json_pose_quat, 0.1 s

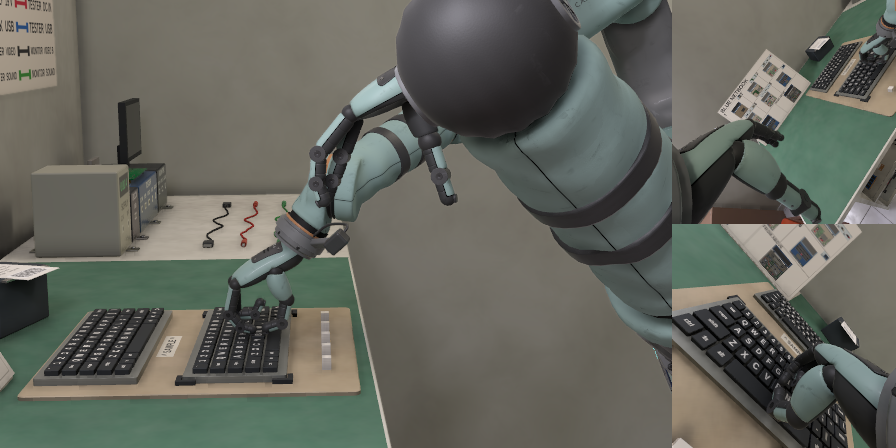R 586 -225 840, 0 0 -100, 98 19 0, 0, tips 15 28 91, 16 46 92, 5 36 62. L 384 128 1064, 0 0 -100, -100 0 0, 81, tips 13 10 103, 18 -89 104, 3 -90 105. Base. Camera 274 975 1183, 17 -97 -17, -98 -17 -1
{"right": {"position": [0.586, -0.225, 0.840], "rotation": [0.001, -0.636, -0.772, 0.000], "gripper": 0.000, "thumb": [0.015, 0.028, 0.091], "index": [0.016, 0.046, 0.092], "middle": [0.005, 0.036, 0.062]}, "left": {"position": [0.384, 0.128, 1.064], "rotation": [0.000, 0.707, -0.707, -0.001], "gripper": 0.081, "thumb": [0.013, 0.010, 0.103], "index": [0.018, -0.089, 0.104], "middle": [0.003, -0.090, 0.105]}, "base": [0.000, 0.000, 0.000]}

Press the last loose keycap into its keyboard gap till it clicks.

{"right": {"position": [0.586, -0.225, 0.834], "thumb": [0.015, 0.031, 0.091], "index": [0.016, 0.043, 0.091], "middle": [0.005, 0.036, 0.063]}, "left": {"rotation": [0.001, 0.707, -0.707, -0.001]}}
